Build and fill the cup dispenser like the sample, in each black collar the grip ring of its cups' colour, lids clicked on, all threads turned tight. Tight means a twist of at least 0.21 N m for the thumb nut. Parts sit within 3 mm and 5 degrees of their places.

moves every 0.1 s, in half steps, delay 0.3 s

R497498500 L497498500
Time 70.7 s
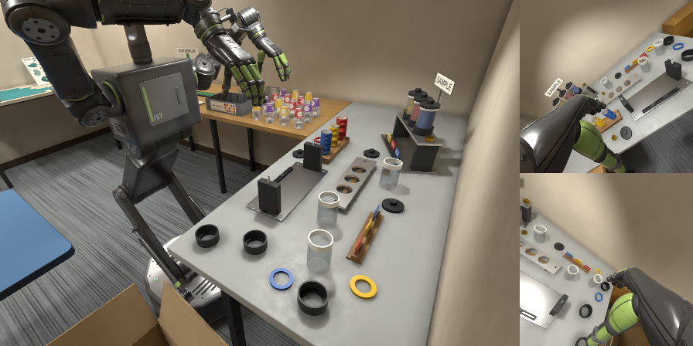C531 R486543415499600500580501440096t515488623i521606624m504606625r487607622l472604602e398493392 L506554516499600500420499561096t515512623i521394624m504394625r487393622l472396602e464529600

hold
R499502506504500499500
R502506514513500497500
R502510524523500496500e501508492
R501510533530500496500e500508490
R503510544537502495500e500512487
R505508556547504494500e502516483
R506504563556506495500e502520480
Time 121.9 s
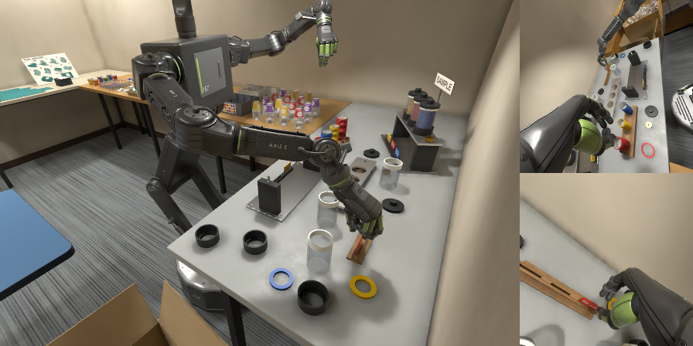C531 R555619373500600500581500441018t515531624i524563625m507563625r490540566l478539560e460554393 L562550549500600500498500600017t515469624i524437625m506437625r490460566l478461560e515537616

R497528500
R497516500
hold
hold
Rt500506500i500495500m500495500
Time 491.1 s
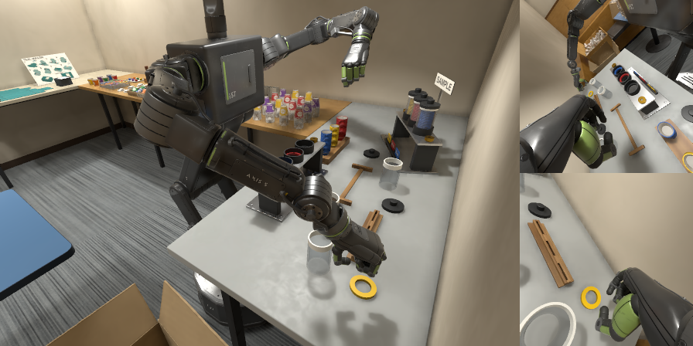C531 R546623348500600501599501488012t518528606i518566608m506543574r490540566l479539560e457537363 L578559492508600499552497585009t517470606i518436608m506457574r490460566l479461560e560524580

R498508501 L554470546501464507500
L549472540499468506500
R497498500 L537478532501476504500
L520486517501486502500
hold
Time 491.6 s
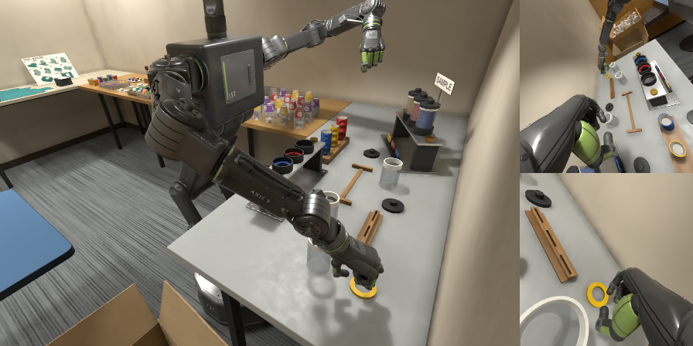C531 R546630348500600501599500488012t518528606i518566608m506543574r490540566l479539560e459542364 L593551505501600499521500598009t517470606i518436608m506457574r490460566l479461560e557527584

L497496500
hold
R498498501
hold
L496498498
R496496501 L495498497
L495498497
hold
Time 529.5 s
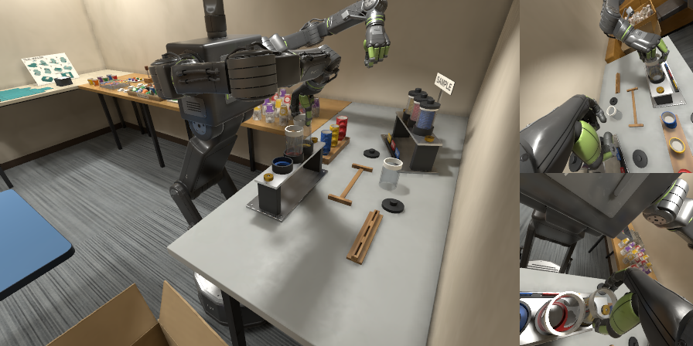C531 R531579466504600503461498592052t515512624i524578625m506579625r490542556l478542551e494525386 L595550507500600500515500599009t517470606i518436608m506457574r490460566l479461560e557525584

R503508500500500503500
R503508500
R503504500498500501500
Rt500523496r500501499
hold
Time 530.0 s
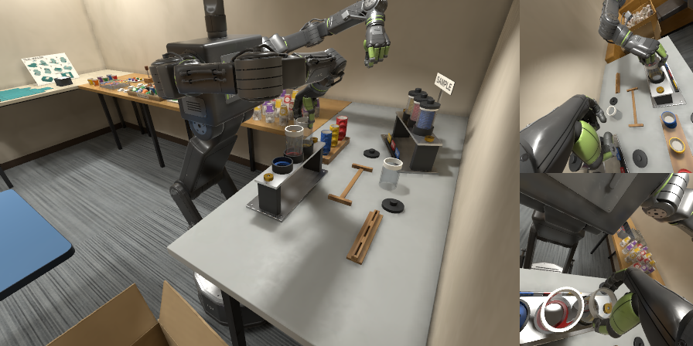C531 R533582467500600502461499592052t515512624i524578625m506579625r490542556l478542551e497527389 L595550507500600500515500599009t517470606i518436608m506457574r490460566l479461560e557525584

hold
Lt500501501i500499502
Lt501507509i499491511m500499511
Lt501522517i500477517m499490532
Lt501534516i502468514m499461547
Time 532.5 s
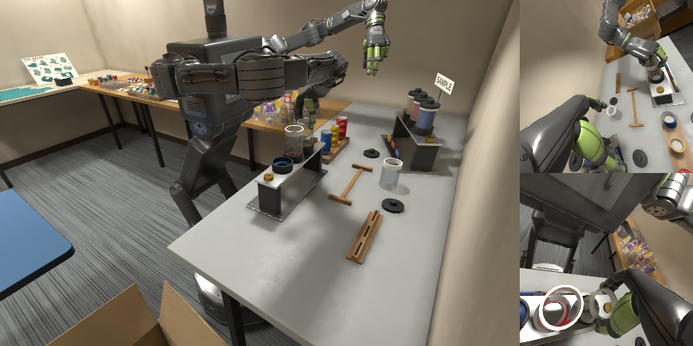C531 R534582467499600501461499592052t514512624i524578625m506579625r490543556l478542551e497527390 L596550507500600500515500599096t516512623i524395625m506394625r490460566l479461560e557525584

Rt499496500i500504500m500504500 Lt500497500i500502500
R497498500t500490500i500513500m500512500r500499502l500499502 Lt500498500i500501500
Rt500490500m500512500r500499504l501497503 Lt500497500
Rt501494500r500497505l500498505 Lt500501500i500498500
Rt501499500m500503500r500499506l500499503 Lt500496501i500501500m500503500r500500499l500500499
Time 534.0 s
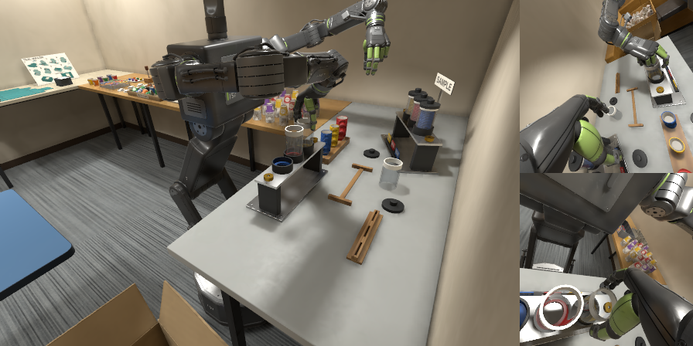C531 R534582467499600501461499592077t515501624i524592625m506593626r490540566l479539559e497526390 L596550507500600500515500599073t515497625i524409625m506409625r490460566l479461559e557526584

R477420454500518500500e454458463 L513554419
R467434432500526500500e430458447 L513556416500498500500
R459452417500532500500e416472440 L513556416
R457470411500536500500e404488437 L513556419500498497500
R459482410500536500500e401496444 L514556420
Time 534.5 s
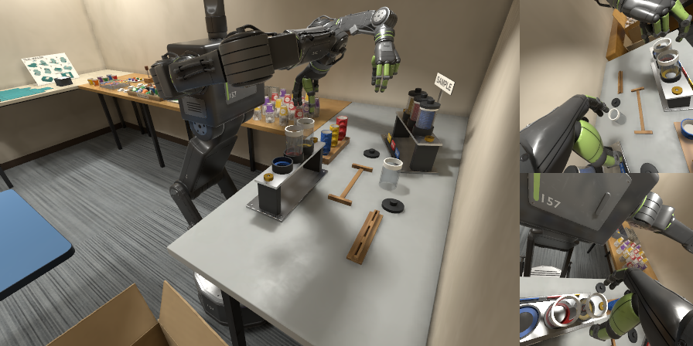C531 R530563458500600501473499596077t515501624i524592625m506593626r490540566l479539559e487515382 L600564487499600501514500599076t515498624i524408626m506408625r490460566l478461559e565521572

R459490410501536502500e397502451 L514558420499498498500
R457492408500536503500 L516558422
R457494408498536501500 L514558423499498498500
R457492408497536500500 L514558429
R456492409498536501500e399510485 L510558440499498498500
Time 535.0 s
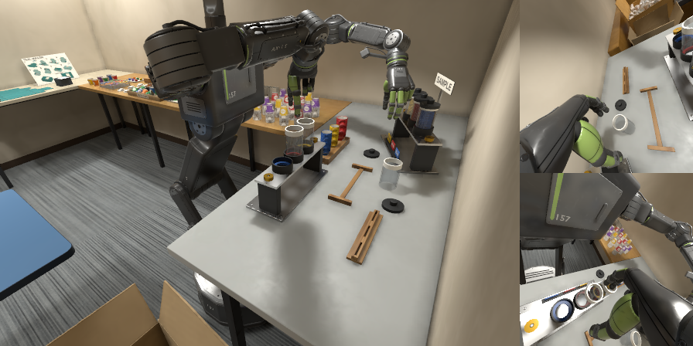C531 R519558433500600501507499600077t515501624i524592625m506593626r490540566l479539559e459514367 L604581465499600501513499599076t515498624i524408626m506408625r490460566l478461559e575521553

R457490411500534500500e403510492 L507556458
R459490410500536500500 L504554473
R459490410498536501500 L503550487
R459488410498536501500 L500548497
R459486410498536501500 L498534501
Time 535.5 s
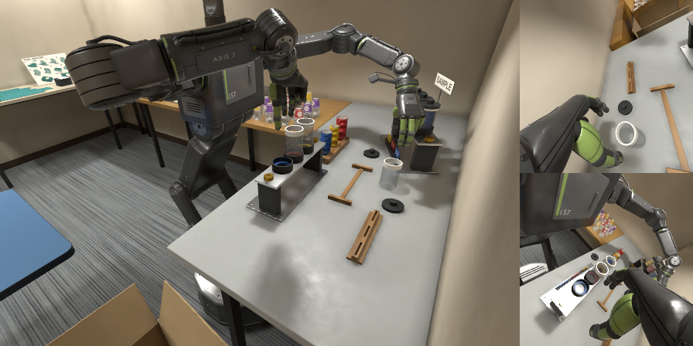C531 R509556407500600501540499592077t515501624i524592625m506593626r490540566l479539559e431519362 L607597450499600501512500599076t515498624i524408626m506408625r490460566l478461559e579528538

R459486410498536501500
R460486411498534501500 L498500501
R460486411498536501500 Le501496494
R459486410497536500500
R460484411499536498500
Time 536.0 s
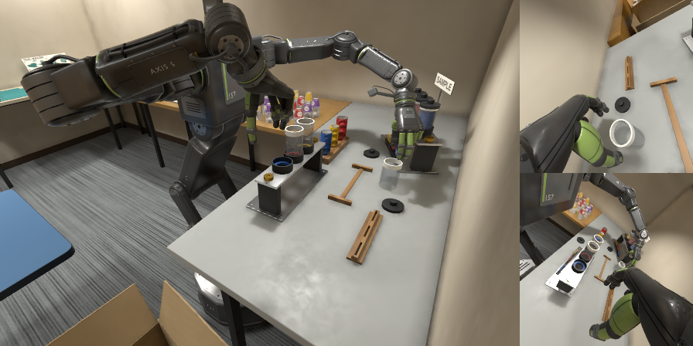C531 R498553382500600501568500573077t515501624i524592625m506593626r490540566l479539559e412525365 L608604449499600500512500599076t515498624i524408626m506408625r490460566l478461559e580533537

R465486420500532500500
R469488435498526501500
R478490458498518501500
R492494484
hold
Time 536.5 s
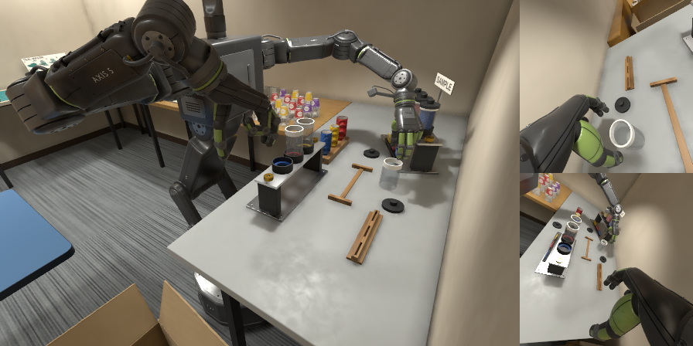C531 R488550359500600501587500549077t515501624i524592625m506593626r490540566l479539559e404528368 L607604449499600500512500599076t515498624i524408626m506408625r490460566l478461559e580532536

hold
hold
hold
L500498503
R501496507 L501498504
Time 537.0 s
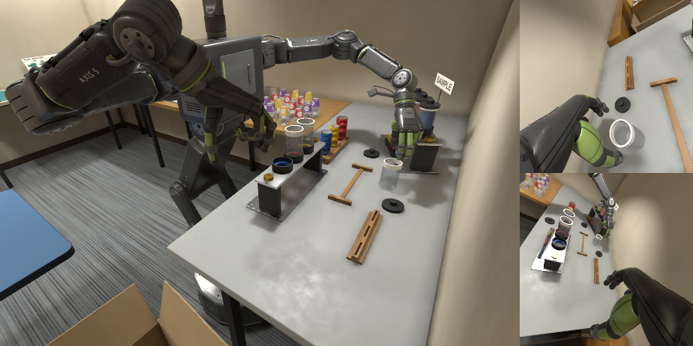C531 R488550356500600500589500546077t515501624i524592625m506593626r490540566l479539559e403528368 L607605449499600500512500599076t515498624i524408626m506408625r490460566l478461559e580532536

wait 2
L498498504
R500498503
hold
L496512501
L490532500
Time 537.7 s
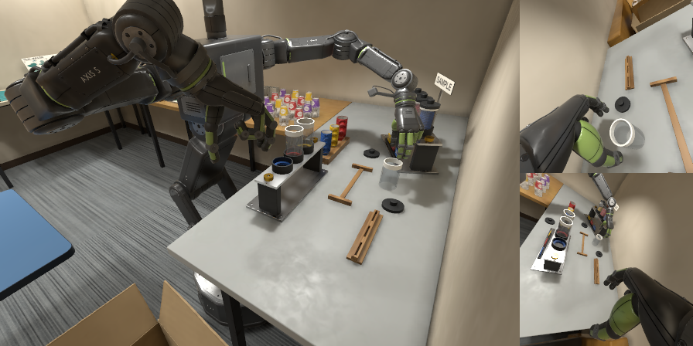C531 R488549357500600500589500546077t515501624i524592625m506593626r490540566l479539559e403528368 L608605450499600500512500599076t515498624i524408626m506408625r490460566l478461559e579532537

L490544500
L496542501500500497500
L498538501
L498534501
L497522503e501512492
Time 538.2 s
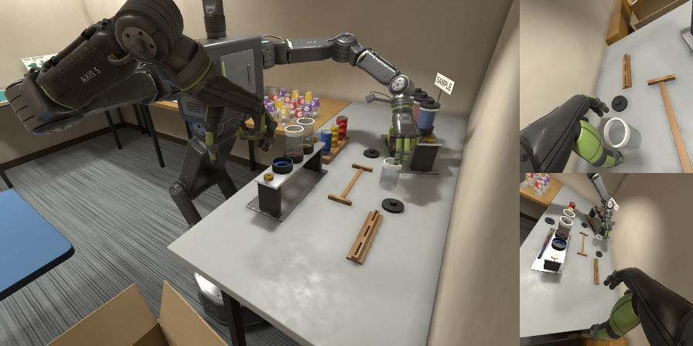C531 R488549357500600500589500546077t515501624i524592625m506593626r490540566l479539559e403528368 L606612450499600500512500599076t515498624i524408626m506408625r490460566l478461559e580536536

Re500494500 Le503500495
hold
hold
Lt500495500i500503500m500504500
Lt500494500i500504500m500505500
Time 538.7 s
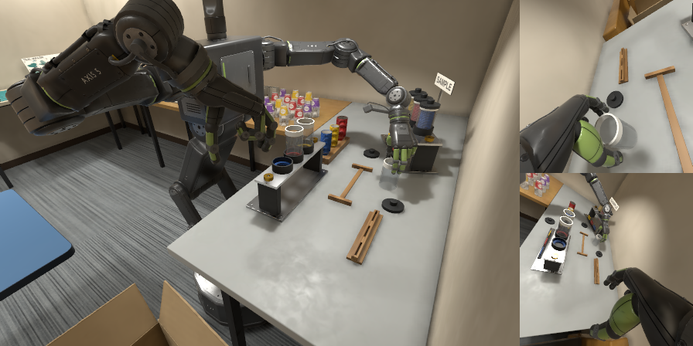C531 R488549357500600500589500546077t515501624i524592625m506593626r490540566l479539559e403528368 L606618450500600500512499599076t515498624i524408626m506408625r490460566l478461559e580538534

L500498503t500494500i500504500m500505500
Lt500494500i500504500m500505500
Lt500495500i500504500m500505500
Lt500495500i500504500m500505500
Lt500496500i500504500m500505500
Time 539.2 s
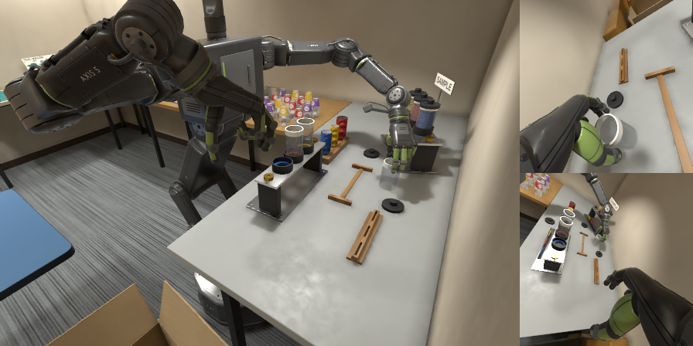C531 R488549357500600500589500546077t515501624i524592625m506593626r490540566l479539559e403528368 L606618450500600500512500599066t515493624i524411626m506412625r490460566l478461559e580539534

Lt500496500i500505500m500505500
Lt500501500i500505500m501500500
Li500505500m500499500
Lt500494500i500502500m500503500
Lt501484499i499505500m500508499r500500497l500500498
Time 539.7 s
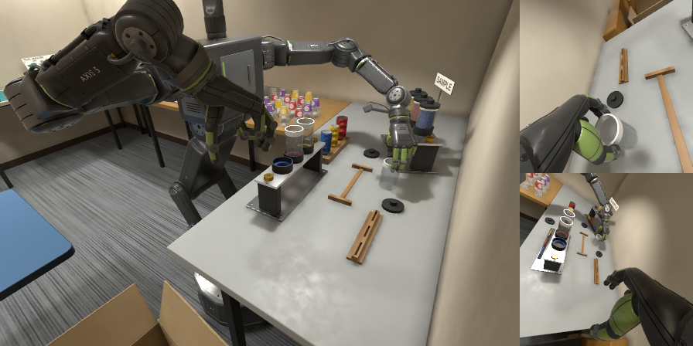C531 R488549357500600500589500546077t515501624i524592625m506593626r490540566l479539559e403528368 L606618450500600500512500599055t515488624i524418626m506418625r490460566l478461559e580539534

Lt502475497i499508499m500511498l501500497
Li499509499r500500497
Lt501477496i499511498m500512497r500500497l501499497
Li499512499r500500497
Ll500499498
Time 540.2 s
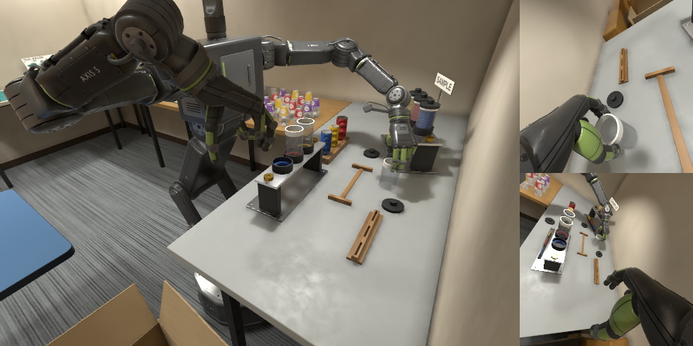C531 R488549357500600500589500546077t515501624i524592625m506593626r490540566l479539559e403528368 L606618450500600500512500599052t515486625i524419626m506419625r490460563l479461557e580539534

L498496501r500500497l500500498
L498480501
L498456501r500499497l500499498
L500426503
L498404501498500501500e497450513
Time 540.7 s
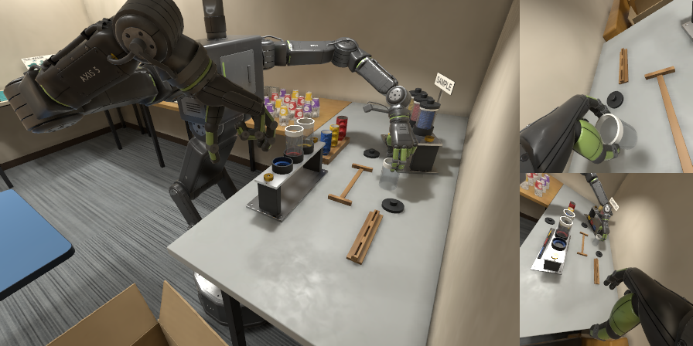C531 R488549357500600500589500546077t515501624i524592625m506593626r490540566l479539559e403528368 L606617450500600501512499599052t515486625i524419626m506419625r490460559l479460554e580538534

L498392501r499499499l500499499e496446511
L498390501e493448511
L497392503e494456508
R500498503 L498394504r500499499l500500499e493456504
L500390503e490454503
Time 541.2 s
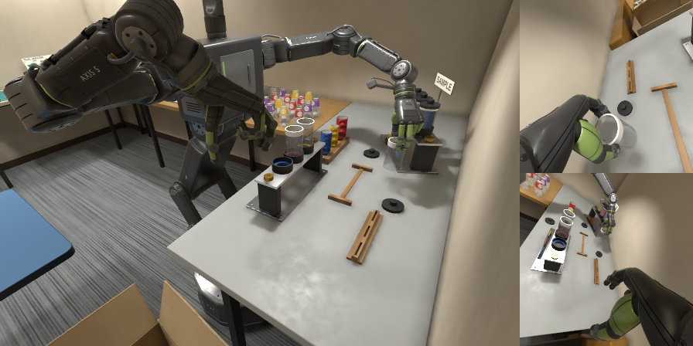C531 R488549357500600500589500546077t515501624i524592625m506593626r490540566l479539559e403528368 L606592449500600500512500599052t515486625i524419626m506419625r490458557l478458552e579525539

L498392501e490458498
L490392500500504500500e491460495
L479396499500508500500e489460493
L458406496500516500500e490464491
L435418494500524500500e491468489
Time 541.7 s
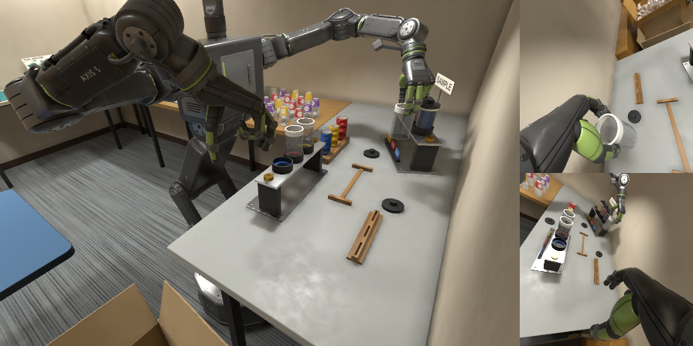C531 R488549357500600500589500546077t515501624i524592625m506593626r490540566l479539559e403528368 L606566449500600500512500599052t515486625i524419626m506419625r490457556l478458551e577516540

L418442492500532500500e494478489
L410456489500536500500e495484488
L407472489501538502500e495488488
L409480490500536500500e497490484
L409486490498536501500e499492483
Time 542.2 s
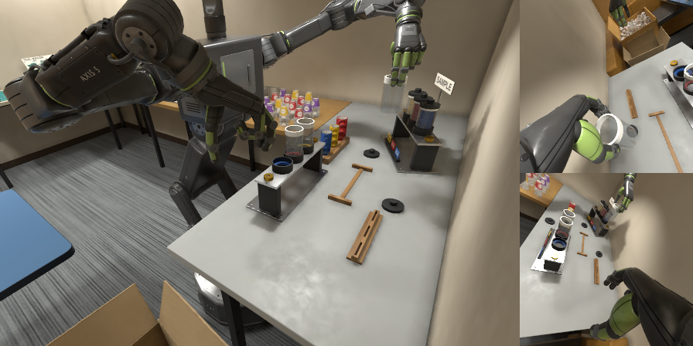C531 R488549357500600500589500546077t515501624i524592625m506593626r490540566l479539559e403528368 L591545447501600500532500595052t515486625i524419626m506419625r490457556l478458551e574506539

L407488491501536502500
L406490490501536502500
L409494490500538500500
L409496490498538501500e496492464
L407496491498536501500
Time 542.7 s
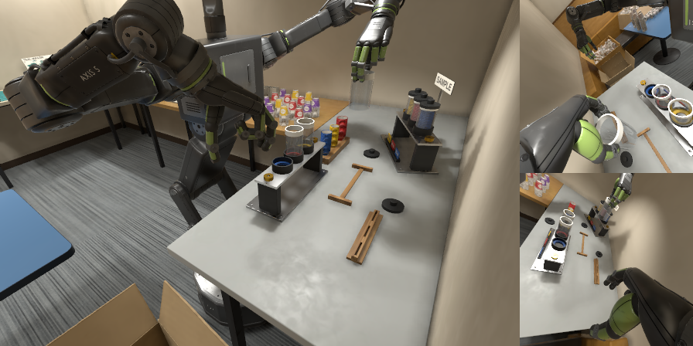C531 R488549357500600500589500546077t515501624i524592625m506593626r490540566l479539559e403528368 L563541443501600501565499576052t515486625i524419626m506419625r490457556l478458551e573503533

L407498491500536500500
L407500491500536500500
L409502490500536500500
L409504490501536502500e496512436
L410516492501536502500e495516434
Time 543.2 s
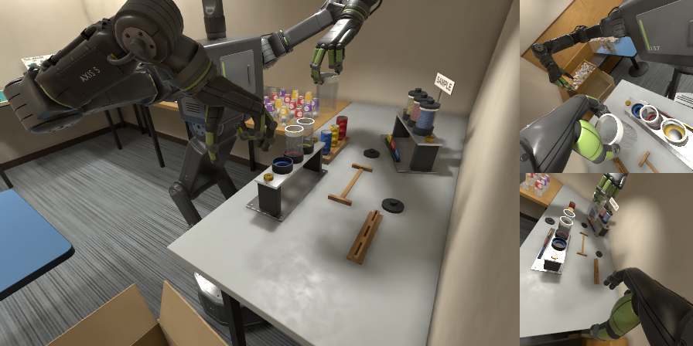C531 R488549357500600500589500546077t515501624i524592625m506593626r490540566l479539559e403528368 L538541440501600500587499549052t515486625i524419626m506419625r490457556l478458551e572501522

L411530490498536501500e489514434
L428554492498528501500e492522444
L452580498500518500500e501536457
L476598502500510500500e508544472
L493602504e512548483
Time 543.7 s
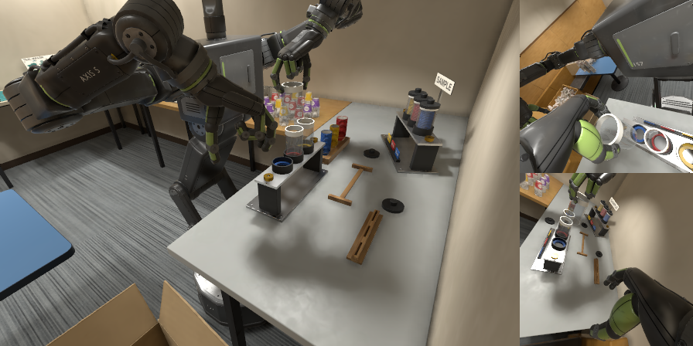C531 R488550357500600500589500546077t515501624i524592625m506593626r490540566l479539559e403528368 L515548436501600501598499519052t515486625i524419626m506419625r490457556l478458551e570505506

L500592503e511542491
L501574502t502478496m500511498
L500544503
L498514504
L500500503
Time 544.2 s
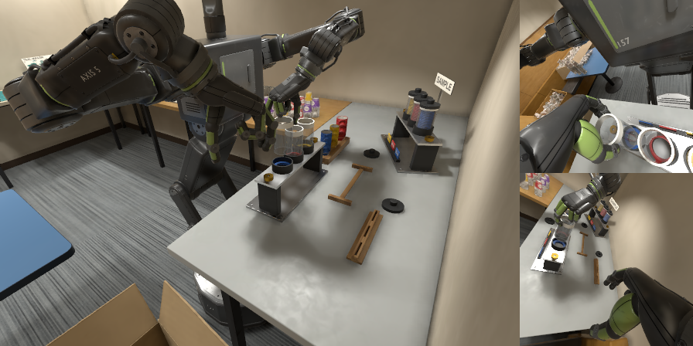C531 R488550357500600500589500546077t515501624i524592625m506593626r490540566l479539559e403528368 L512573436500600501599500514052t515486625i524419626m506419625r490457556l478458551e573516501

hold
hold
L500498503
hold
hold
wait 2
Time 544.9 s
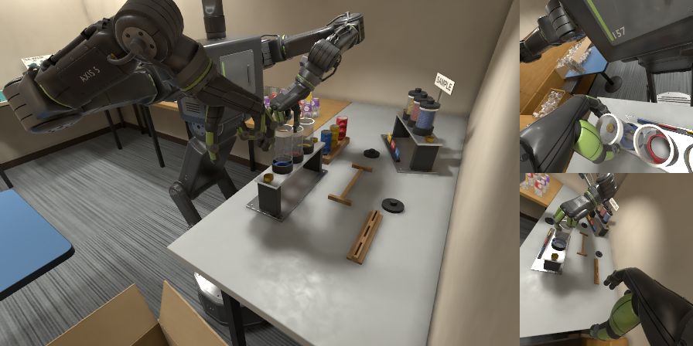C531 R488549357500600500589500546077t515501624i524592625m506593626r490540566l479539559e403528368 L512575436500600500599500515052t515486625i524419626m506419625r490457556l478458551e573517501

hold
L496502508493500498500
L496506514487500497500
L494508515485500497500
L494508515485500497500
L496508511489500499500
L498508507
L498506507
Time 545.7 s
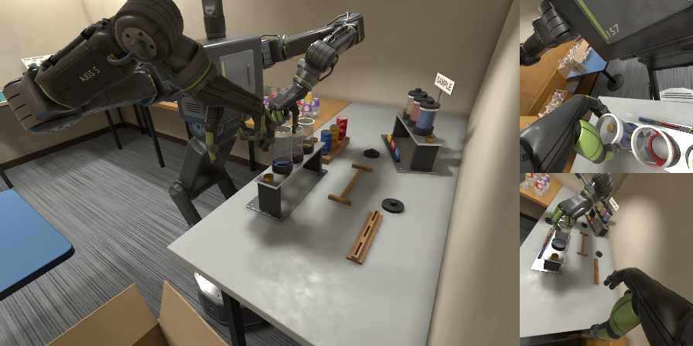C531 R488549357500600500589500546077t515501624i524592625m506593626r490540566l479539559e403528368 L511577438502600492599499515052t515486625i524419626m506419625r490457556l478458551e574517506

L498500510
L499498511503500500500
L499498508
L499500498510500502500
L500502490515500503500
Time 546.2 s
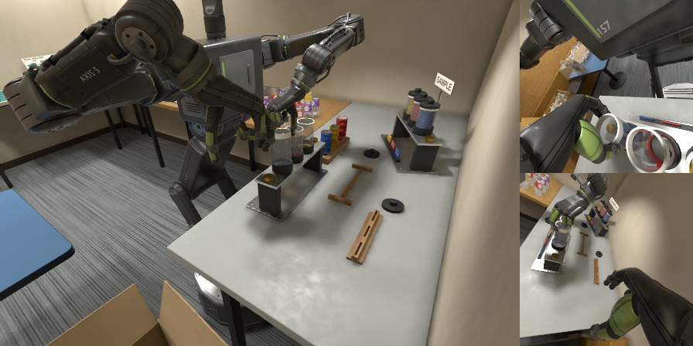C531 R488549357500600500589500546077t515501624i524592625m506593626r490540566l479539559e403528368 L510579439502599489599499515052t515486625i524419626m506419625r490457556l478458551e575518507

L501506489511500501500e490500472
L501508494506500501500
L500508497503500500500
L502508499503500500500
L500508497503500500500
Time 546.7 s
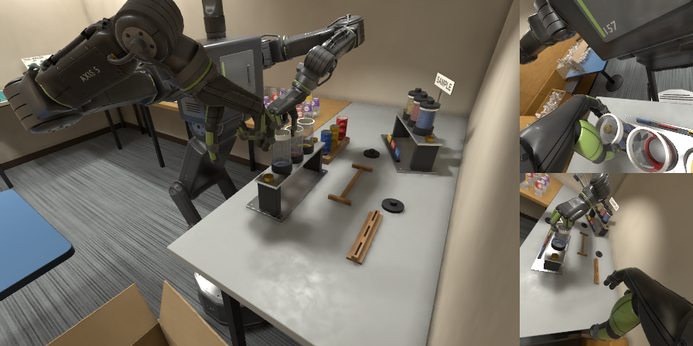C531 R488550357500600500589500546077t515501624i524592625m506593626r490540566l479539559e403528368 L511580438501600497599499515052t515486625i524419626m506419625r490457556l478458551e574519503

L499508498503500500500
L499504498
hold
hold
hold
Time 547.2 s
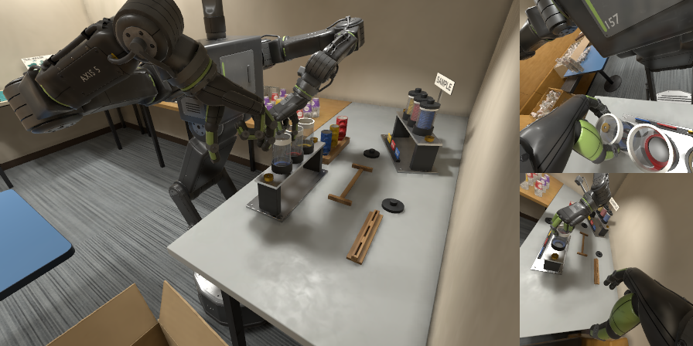C531 R488549357500600500589500546077t515501624i524592625m506593626r490540566l479539559e403528368 L511583437501600500599499514052t515486625i524419626m506419625r490457556l478458551e573520500

hold
hold
L501500504
hold
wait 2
Lt501489498i499506499m500506499
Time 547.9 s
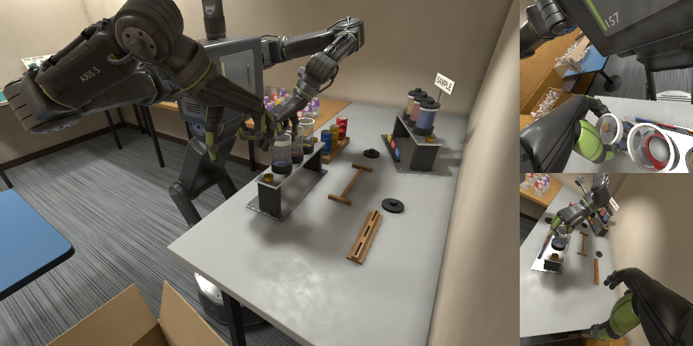C531 R488549357500600500589500546077t515501624i524592625m506593626r490540566l479539559e403528368 L511583436501600500599499515052t516486625i524419626m506419625r490457556l478458551e573521500

L500498503t501500500i500501500m500501500
Lt500502500i500498500m500498500
Lt500503500i500495500m500495500
Lt499510500i500489500m500489500r500501502l500501501
Lt499512500i500489500m500489500r500503503l501503503
Lt499508500i500494500m500494500r500502506l500501504
Lt500503500r500501504l501501503
Lr500500503l501500506
L500496503r500500502
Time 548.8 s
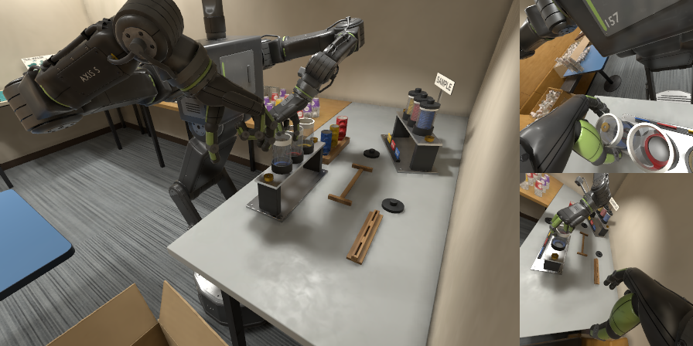C531 R488549357500600500589500546077t515501624i524592625m506593626r490540566l479539559e403528368 L511583436501600500599499515075t515498625i524407626m507408625r490460558l478460553e573521500

L500482503r500500502
L499460506r500500502
L506436513500494500500r500500502e500468518
L517416527500488500500r500500502e504452546
L534418550500480500500r500500502e510456575
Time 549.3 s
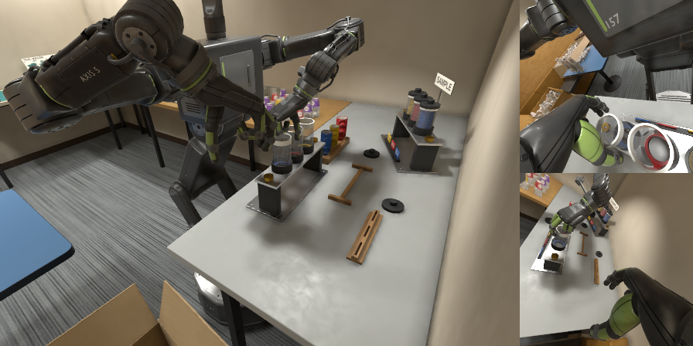C531 R488549357500600500589500546077t515501624i524592625m506593626r490540566l479539559e403528368 L511580437501600500599499514076t515499625i524407626m507408625r490460563l479461559e573519501

L549436571500472500500e516470607
L559456584500466500500e514484626
L564472587500464500500e506498633
L567484590501462502500e496508639
L567492590501462502500e485518642
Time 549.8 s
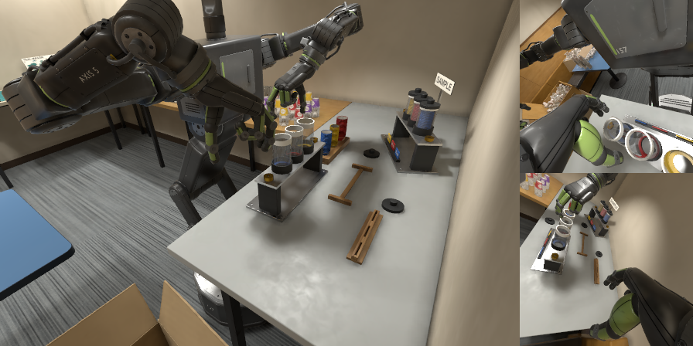C531 R488549357500600500589500546077t515501624i524592625m506593626r490540566l479539559e403528368 L519562448501600500595499532076t515499625i524407626m507408625r490460566l479461559e576510525

L564494590500462500500e475530635
L565496591500462500500e462536630
L565498591500462500500
L565500591502462499500
L565500591503460500500
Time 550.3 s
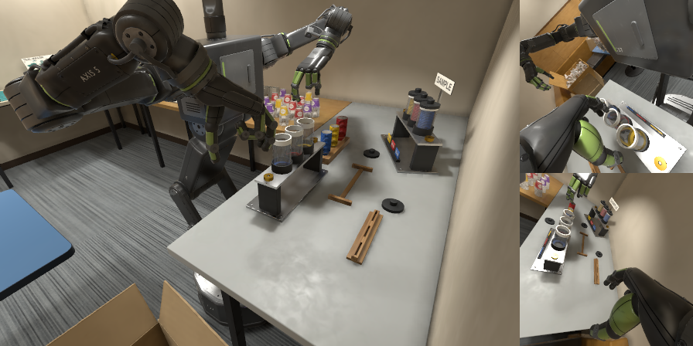C531 R488549357500600500589500546077t515501624i524592625m506593626r490540566l479539559e403528368 L537559472500600500577500563076t515499625i524407626m507408625r490460566l479461559e570516563

L567500590501462502500
L568500589500462500500
L567502590502462499500
L565502591502462499500
L565502591502462499500
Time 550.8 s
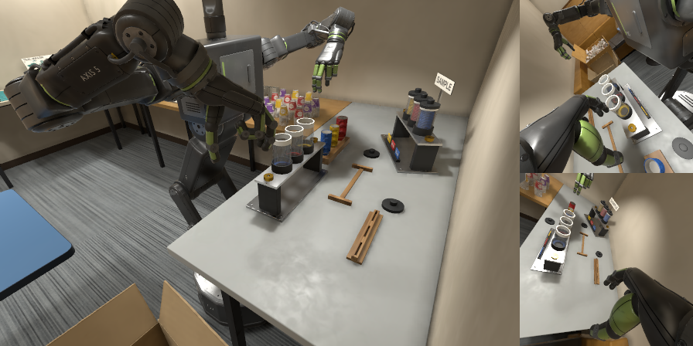C531 R488549357500600500589500546077t515501624i524592625m506593626r490540566l479539559e403528368 L555559496499600499549501587076t515499625i524407626m507408625r490460566l479461559e553532588

L566504588502462499500e454542526
L567504590503460500500e460540520
L566510588503462500500
L563522585502464499500
L556546573502468499500
